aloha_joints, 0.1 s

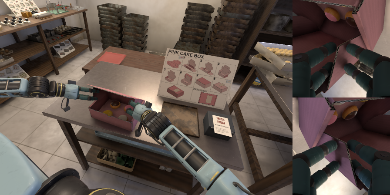R joints 48 69 -68 125 -136 23 148, 509 -112 979, 64 63 -45, -43 77 46, 13, tips 18 -13 131, 19 16 132, -19 20 133, -19 -11 129. L joints 49 67 -68 125 -138 24 150, 511 104 979, 64 -63 -45, 43 77 -47, 13, tips 17 15 131, 19 -15 131, -19 -18 133, -19 13 130. Torso joints 707. Base. Camera 76 -277 1447, 73 19 -66, 32 -94 8
[0.851, 1.165, -1.193, 2.177, -2.400, 0.420, 2.615, 0.12, 0.017, 0.015, 0.131, 0.019, -0.015, 0.131, -0.019, -0.018, 0.133, -0.019, 0.013, 0.130, 0.838, 1.196, -1.182, 2.183, -2.367, 0.402, 2.582, 0.12, 0.018, -0.013, 0.131, 0.019, 0.016, 0.132, -0.019, 0.020, 0.133, -0.019, -0.011, 0.129, 0.707, 0.000, 0.000, 0.000]

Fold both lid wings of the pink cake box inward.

[0.886, 1.269, -1.182, 2.306, -2.315, 0.455, 2.576, 0.45, 0.019, 0.037, 0.130, 0.019, -0.031, 0.130, -0.019, -0.032, 0.131, -0.019, 0.034, 0.130, 0.875, 1.314, -1.188, 2.295, -2.273, 0.402, 2.520, 0.65, 0.019, -0.051, 0.129, 0.019, 0.045, 0.131, -0.019, 0.047, 0.131, -0.019, -0.045, 0.131, 0.708, 0.000, 0.000, 0.000]
